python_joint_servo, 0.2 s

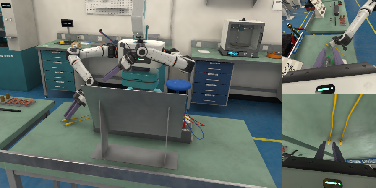R joints 94 37 -116 96 -131 80 -65, 594 -314 30, 48 -47 -75, 70 71 0, 30. L joints 94 26 -72 87 -77 61 -13, 542 -68 295, 21 -74 -64, -96 -28 0, 30. Torso joints 361. Base. Camera 1675 448 725, -89 -24 -39, -27 96 3
right.servo_j([1.642, 0.651, -2.030, 1.675, -2.279, 1.394, -1.130])
right.gripper.move(0.030)
left.servo_j([1.634, 0.459, -1.259, 1.518, -1.341, 1.057, -0.228])
left.gripper.move(0.030)
torso.move(0.361)
base.move(0.000, 0.000, 0.000)

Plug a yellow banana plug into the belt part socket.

right.servo_j([1.621, 0.642, -2.037, 1.662, -2.296, 1.384, -1.115])
